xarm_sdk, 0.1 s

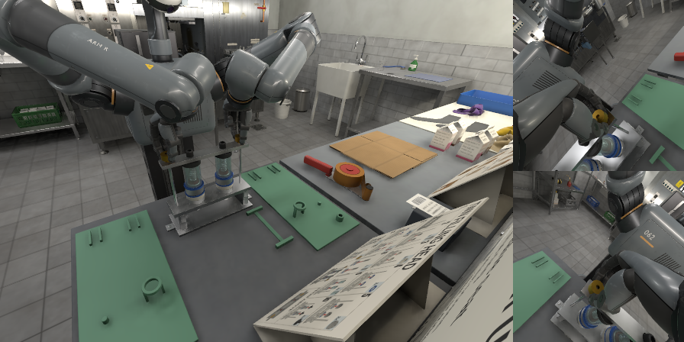R 356 -102 243, -1 -7 -100, -98 -18 2, 22, tips 17 28 123, 25 67 125, 6 65 124, -13 41 57. L 357 107 242, -1 -1 -100, 96 -29 -1, 23, tips 18 -27 123, 25 -67 124, 6 -66 124, -13 -41 58. Base. Camera 891 -210 527, -68 49 -55, 56 83 4
right.set_servo_cartesian([356.2, -101.9, 243.1, 178.9, -3.7, -79.3])
right.set_gripper_position(198)
right.move_thumb(16.9, 27.5, 123.1)
right.move_index(25.4, 67.4, 124.6)
right.move_middle(5.6, 65.4, 123.6)
right.move_ring(-13.4, 41.2, 57.2)
left.set_servo_cartesian([356.8, 106.7, 242.1, -179.6, 0.5, 73.4])
left.set_gripper_position(201)
left.move_thumb(17.6, -27.2, 123.4)
left.move_index(25.3, -66.8, 124.0)
left.move_middle(5.6, -66.1, 123.9)
left.move_ring(-13.4, -41.2, 57.9)
base.move(0.0, 0.0, 0.0)

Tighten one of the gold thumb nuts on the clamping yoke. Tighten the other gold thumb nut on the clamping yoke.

right.set_servo_cartesian([353.5, -103.5, 242.0, 179.1, -3.3, -109.1])
right.set_gripper_position(69)
right.move_thumb(18.3, 37.8, 120.9)
right.move_index(24.5, 62.0, 123.4)
right.move_middle(5.6, 62.2, 122.3)
right.move_ring(-13.4, 43.1, 56.3)
left.set_servo_cartesian([354.3, 106.2, 242.0, -179.7, 0.0, 43.4])
left.set_gripper_position(68)
left.move_thumb(17.4, -38.5, 120.4)
left.move_index(25.4, -61.9, 122.9)
left.move_middle(5.6, -60.6, 122.0)
left.move_ring(-13.3, -41.6, 57.0)
base.move(-0.1, 0.0, 0.0)
